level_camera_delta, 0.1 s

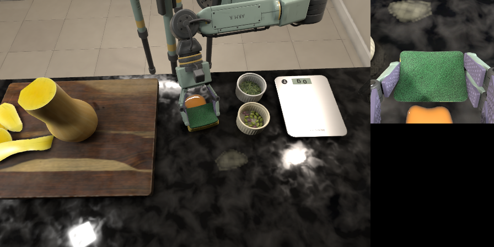R 23 564 319, 17 74 -64, -96 0 -26, 82. Camera 1516, -4 89 46, 100 4 0

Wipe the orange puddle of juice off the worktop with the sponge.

R500513517500500500499
